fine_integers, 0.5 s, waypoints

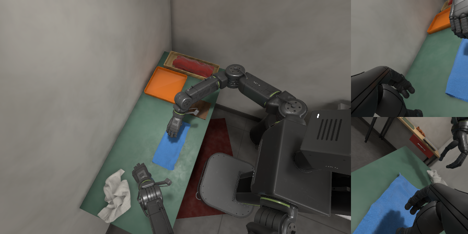R 491 -64 876, 0 5 -100, 6 100 5, 33, tips 12 17 105, 18 62 105, 3 62 105, -11 62 102, -23 64 92. L 545 189 949, 8 -5 -100, -82 57 -9, 29, tips 12 -19 105, 18 -60 106, 4 -60 105, -10 -61 102, -23 -62 92. Base. Camera 383 213 1783, 15 -36 -92, -93 -36 -1
49110,-6383,87630,-936,-31378,-721,3255,1248,1691,10472,1797,6199,10535,344,6213,10542,-1084,6249,10224,-2314,6449,9171,54466,18932,94878,-14340,27376,-1233,2901,1246,-1859,10477,1816,-6013,10572,352,-6027,10517,-1046,-6092,10204,-2308,-6182,9216,0,0,0

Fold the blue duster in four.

49658,-1938,83435,-225,-31387,203,3264,1261,1662,10474,1794,6207,10533,347,6222,10538,-1081,6258,10221,-2308,6489,9168,54547,18942,94883,-14341,27382,-1246,2901,1243,-1868,10477,1813,-6027,10574,353,-5996,10578,-1012,-6089,10171,-2303,-6199,9216,43,-104,10
